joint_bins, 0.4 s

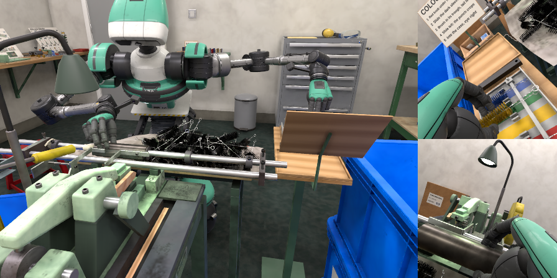R joints 78 36 -69 121 -9 -65 91, 638 15 765, 60 37 -71, 78 -8 63, 42, tips 16 20 124, 24 73 125, 7 79 125, -10 41 61, -21 40 55. L joints 115 126 -83 94 114 -69 -41, 343 648 773, -1 0 -100, -100 10 1, 19, tips 15 -31 124, 23 -65 125, 6 -65 126, -10 -43 56, -22 -42 51. Torso joints 45. Base. Camera 1318 376 1092, -92 -10 -39, -10 99 -1

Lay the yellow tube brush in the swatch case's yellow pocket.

128 128 128 128 128 128 128 71 128 128 128 128 128 128 128 128 128 128 128 128 128 128 128 129 132 123 127 130 130 121 10 128 128 128 128 128 128 128 128 128 128 128 128 128 128 128 128 128 128 128
